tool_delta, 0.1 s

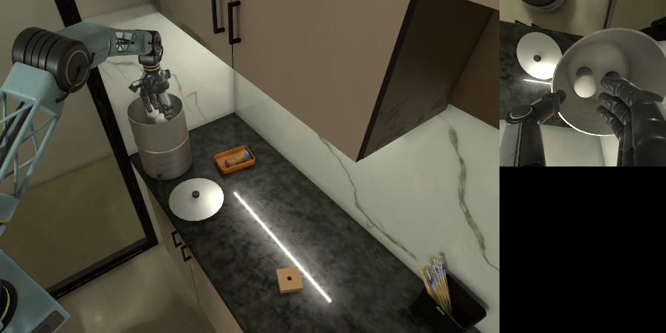R -346 800 1096, 0 100 0, -67 0 74, 59, tips 0 -42 176, 30 39 178, 0 40 178, -30 39 178. Camera 1141, 1 72 70, 100 -1 0

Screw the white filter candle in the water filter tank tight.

R499502500500500455499t500500500i500500500m500500500r500500500
